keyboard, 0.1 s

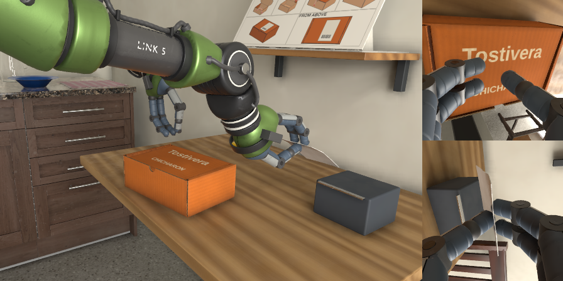R 162 172 628, 75 32 58, 25 -95 20, 0, tips 0 -6 144, 12 7 146, -12 8 146. L -87 195 829, 30 91 -28, 66 -41 -63, 16, tips 0 17 145, 12 -16 146, -12 -16 146. Base. Camera 1135, 1 26 97, 100 -3 0

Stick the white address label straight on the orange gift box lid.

R> a22 r1 w9 q1
